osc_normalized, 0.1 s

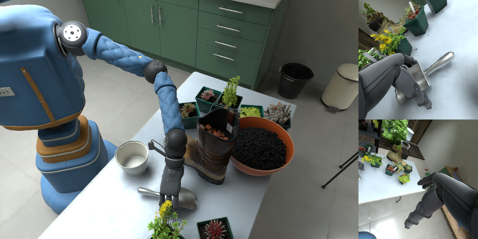R 431 31 492, 0 0 -100, 100 0 0, 96, tips 17 -13 122, 29 106 124, 6 107 125, -18 107 121. L 606 480 20, 0 0 -100, -93 38 0, 96, tips 17 13 122, 29 -106 123, 6 -107 125, -18 -107 121. Camera 989 428 823, -67 16 -73, 25 97 -1

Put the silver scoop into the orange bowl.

[0.000, 0.000, 0.000, 0.000, 0.000, 0.000, -1.00, 0.000, 0.000, 0.000, 0.000, 0.000, 0.000, 0.000, 0.000, 0.000, 0.000, 0.000, 0.000, -0.001, 0.003, 0.002, 0.000, 0.000, 0.000, -0.78, 0.000, -0.006, 0.000, 0.000, 0.007, -0.002, 0.000, 0.006, 0.000, 0.000, 0.009, 0.000]
